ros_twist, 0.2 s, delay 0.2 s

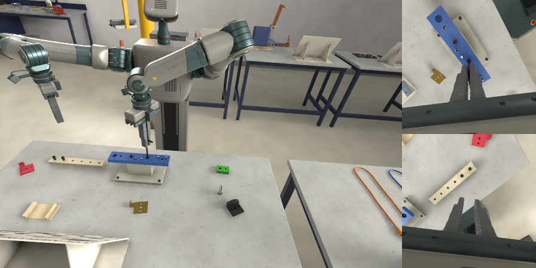R 443 -380 208, 0 0 -100, -74 -68 0, 24. L 525 6 178, 0 0 -100, -90 44 0, 5. Base. Camera 1182 224 724, -81 0 -59, -5 100 6

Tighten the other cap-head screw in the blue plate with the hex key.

right_twist: {linear: {x: 0.000, y: 0.000, z: 0.000}, angular: {x: 0.00, y: 0.00, z: 0.00}}
right_gripper: {position: 0.024}
left_twist: {linear: {x: 0.000, y: 0.000, z: 0.000}, angular: {x: 0.00, y: 0.00, z: 0.00}}
left_gripper: {position: 0.000}
cmd_vel: {linear: {x: 0.000, y: 0.000}, angular: {z: 0.00}}
